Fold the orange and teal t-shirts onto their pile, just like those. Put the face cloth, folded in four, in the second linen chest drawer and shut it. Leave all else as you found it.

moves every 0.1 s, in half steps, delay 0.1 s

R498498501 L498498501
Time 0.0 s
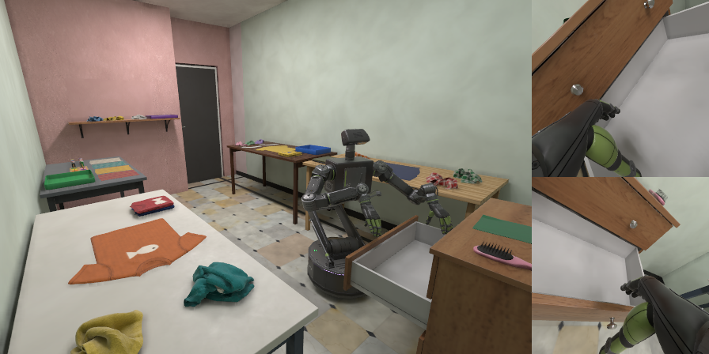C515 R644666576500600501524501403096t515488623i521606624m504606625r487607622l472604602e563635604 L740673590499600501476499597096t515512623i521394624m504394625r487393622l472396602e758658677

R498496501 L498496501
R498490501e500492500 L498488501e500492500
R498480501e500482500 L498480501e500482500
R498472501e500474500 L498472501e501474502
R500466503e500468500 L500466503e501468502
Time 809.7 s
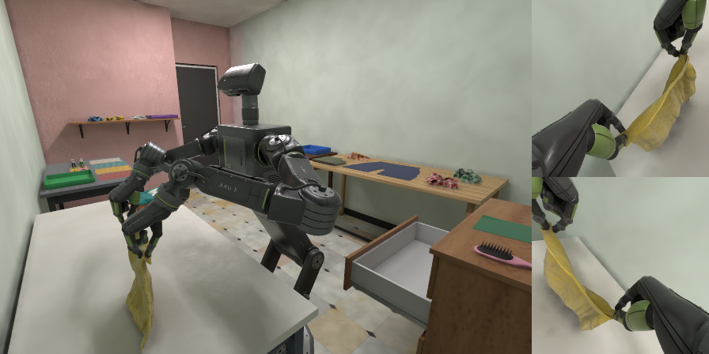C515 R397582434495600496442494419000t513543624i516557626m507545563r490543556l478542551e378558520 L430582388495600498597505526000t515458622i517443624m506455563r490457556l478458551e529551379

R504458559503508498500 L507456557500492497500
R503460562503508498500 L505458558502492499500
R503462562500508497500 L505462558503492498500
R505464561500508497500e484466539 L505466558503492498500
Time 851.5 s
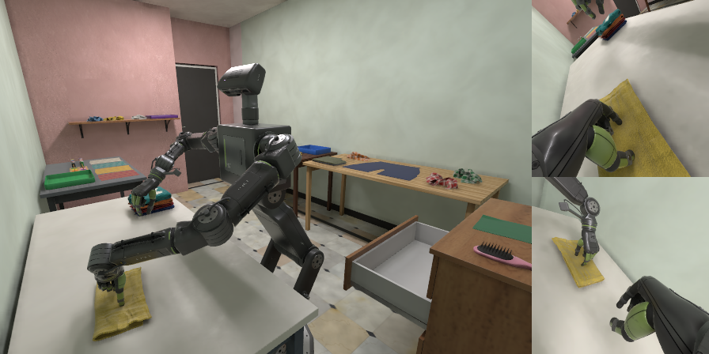C515 R377602495492598485452482414008t515530624i516564625m506543574r490541566l479539559e394544598 L386642422500600500553500416032t515486625i515422626m507456575r490459566l479461559e468573406

hold
Li499499500
hold
Li499499499
hold
Li499498500
Lt499500499
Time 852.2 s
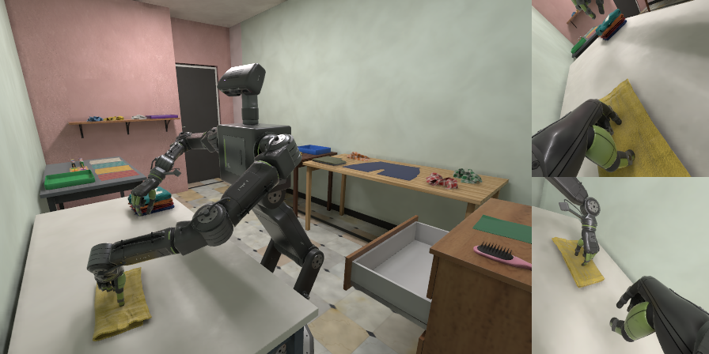C515 R377602495492598485452482414008t515530624i516564625m506543574r490541566l479539559e393544598 L386642422500600500554500416032t516486625i515421625m507456575r490459566l479461559e467573406

hold
Lt499495500i500504501
hold
Li501505500
Lt500496500i500506499
Lt500496500i500507500
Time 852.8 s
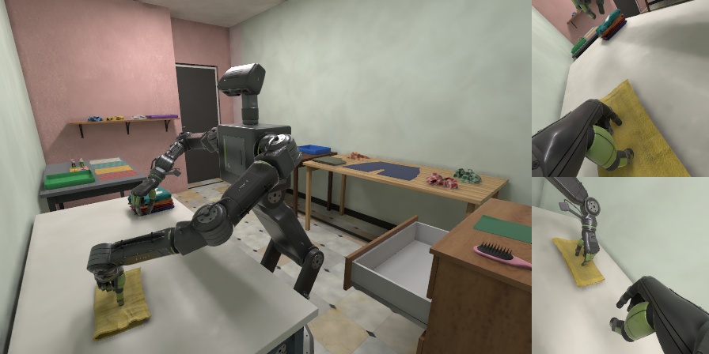C515 R377602495492598485452482414008t515530624i516564625m506543574r490541566l479539559e393544598 L386642422500600500553500415028t515483624i515422626m507456575r490459566l479461559e467573406

L506506498t500496500
Lt500496500i500505500
Lt501495500i501507500
Li501507500
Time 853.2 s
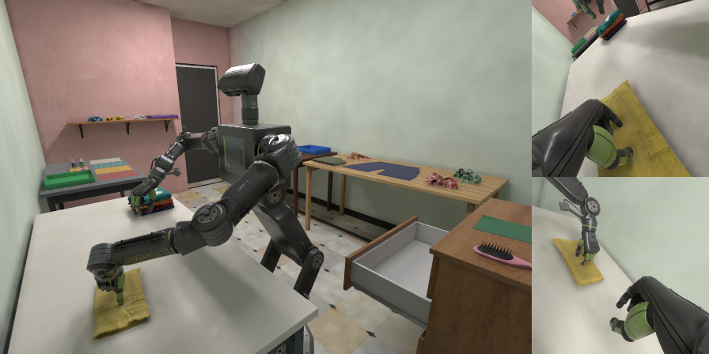C515 R377603495492598485452482414008t515530624i516564625m506543574r490541566l479539559e393544598 L386642422500600500554500416024t515481624i514427626m507456574r490459566l479461559e467573406

Lt500495500i500507500
Lt500495500i500508500
Lt500495500i501508500
Lt500494499i501509499
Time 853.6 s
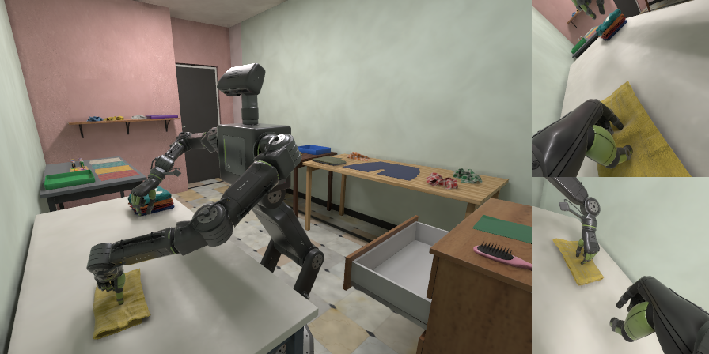C515 R377602495492598485452482414008t515530624i516564625m506543574r490541566l479539559e393544598 L386642422500600500554500416019t515478625i514431626m507456574r490459566l479461559e467573406

Lt500494500i501509499
Lt500494500i501508500
Li501507500
Lt500493499i501509499
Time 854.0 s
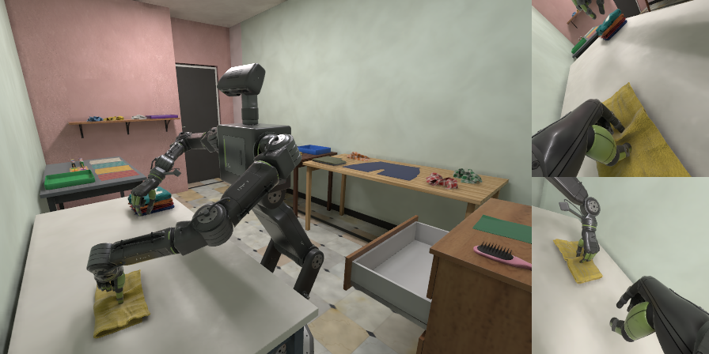C515 R377603495492598485452482414008t515530624i516564625m506543574r490541566l479539559e393544598 L386642422500600500554500416010t514474625i515440626m507456574r490459566l479461559e467573406

Lt501492500i501505499
L506506498
Lt501496499i501507498
Lt502482494i504522492m500500498r500500499l500500499
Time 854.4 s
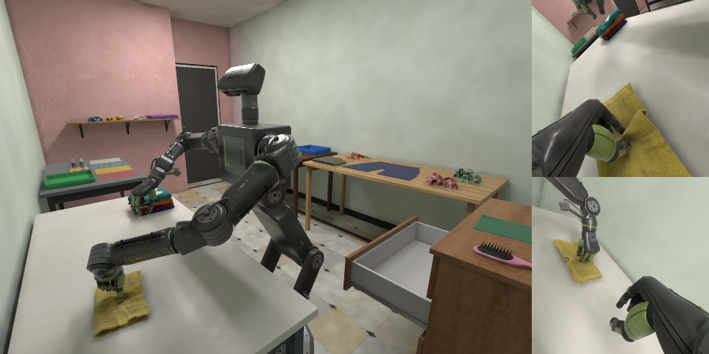C515 R377603495492598485452482414008t515530624i516564625m506543574r490541566l479539559e393544598 L386642422500600500554500416005t514470625i516443627m507456574r490459566l479461559e467573406

Lt504468486i507535483m500500497r500500497l501500497
Lt505460480i509541475m500500497
L506506498m500500497r500500497l501499497
Lm500500497r500500497
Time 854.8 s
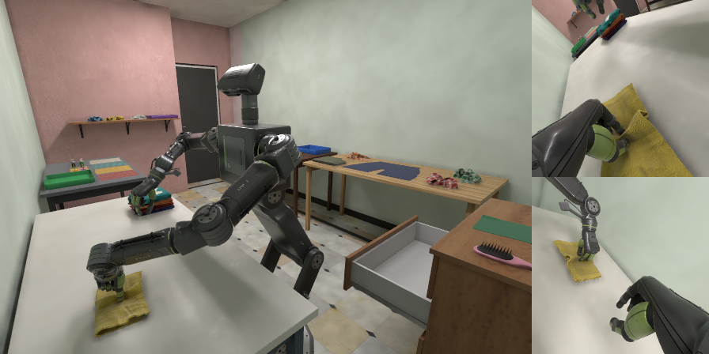C515 R377603495492598485452482414008t515530624i516564625m506543574r490541566l479539559e393544598 L386642422500600500554500416000t515466624i517448626m507456572r490459564l479461557e467573406

Lm500500497r500500497l500500498
Li509539475m500500497r500500497l500500498
L507508500m500500497r500500497l500500498
Lm500500497l500499498
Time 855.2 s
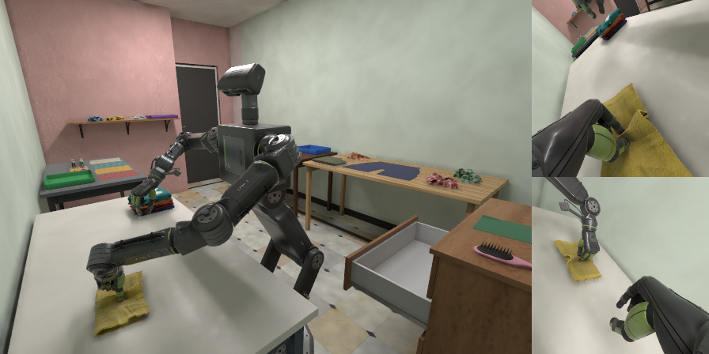C515 R377602495492598485452482414008t515530624i516564625m506543574r490541566l479539559e393544598 L386642421500600500554500416000t515465624i516448626m507456568r490460560l479460554e467573406

L506506498m500500497r500499498l500499498
Lm500500497
Li509540475m500499498r499499498l500499499
Lr499499499l500499499
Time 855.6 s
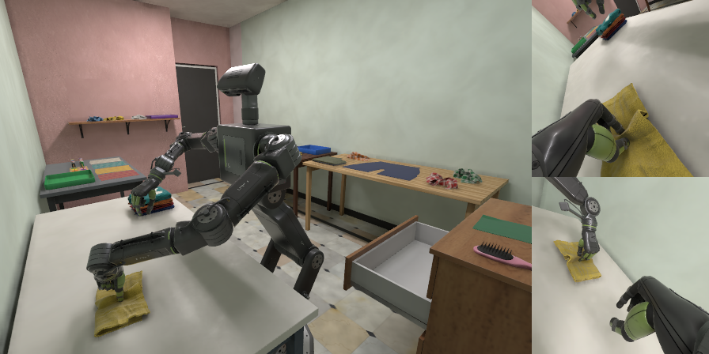C515 R377603495492598485452482414008t515530624i516564625m506543574r490541566l479539559e393544598 L386642421500600500554500416000t515465624i516448626m507456564r491459557l479459552e467573406

Lt505463481m500499499
Lr500498499
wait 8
L507508500
hold
hold
hold
L507498500
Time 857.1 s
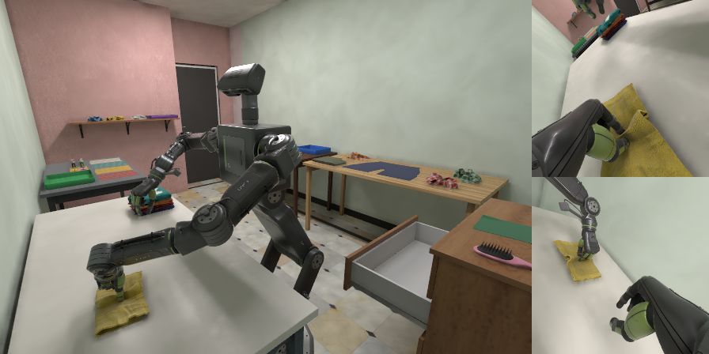C515 R377602495492598485452482414008t515530624i516564625m506543574r490541566l479539559e393544598 L386642422500600500554500416000t515465624i516448626m507455562r490457556l478458551e468573406

L507488500
L506480498
L504470499
L506466501
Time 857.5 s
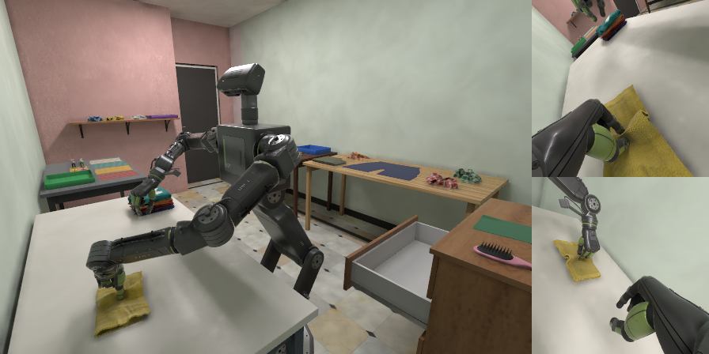C515 R377603494492598485452483414008t515530624i516564625m506543574r490541566l479539559e394544598 L387639421500600500553500416000t515465624i516448626m507455562r490457556l478458551e469573405

L506464501
L506466501
L504468502
L504472499
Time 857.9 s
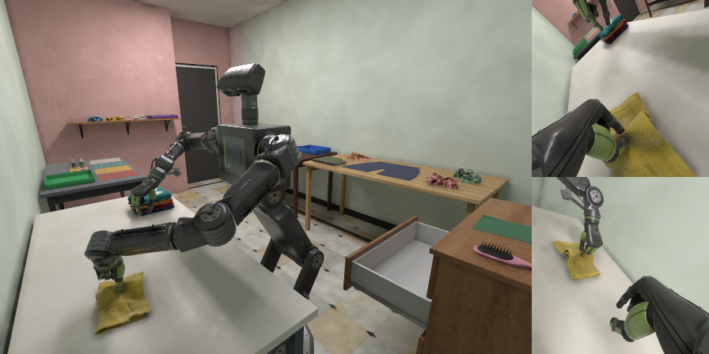C515 R377602495492598485452482414008t515530624i516564625m506543574r490541566l479539559e394544599 L387632422500600500554500416000t515465624i516448626m507455562r490457556l478458551e470571402

L504476499
hold
L503494500
hold
